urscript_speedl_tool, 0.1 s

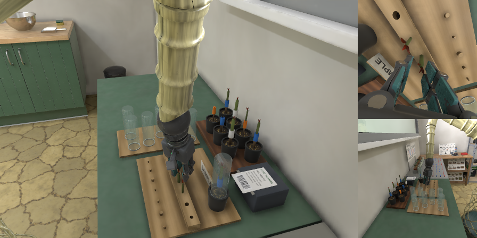R 17 574 573, 11 98 19, -85 0 53, 30. Base. Camera 644, 1 55 83, 100 -1 0

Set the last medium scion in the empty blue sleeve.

speedl(in_tool([0.000, 0.000, 0.000, 0.00, 0.00, 0.00]), a=5)
rq_move(219)
set_base([0.000, 0.000, 0.00])
